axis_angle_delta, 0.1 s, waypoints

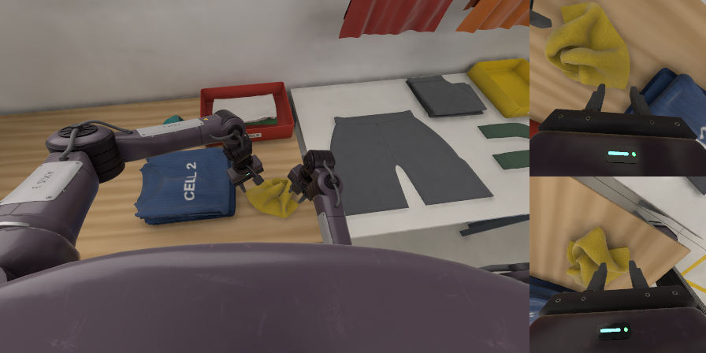R 409 -113 81, -5 16 -99, -77 -63 -7, 40. L 447 54 82, -7 -11 -99, -53 85 -6, 45. Base. Head 0 62. Camera 120 0 772, 47 0 -88, 0 -100 0

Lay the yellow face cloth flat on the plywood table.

right position: -0.6 0.0 -0.4; rotation: -0.02 0.60 0.80 1.6
left position: -0.5 0.0 -0.4; rotation: -0.12 0.34 -0.93 2.1
base: 0.0 0.0 0.0
head: 0.0 -0.1
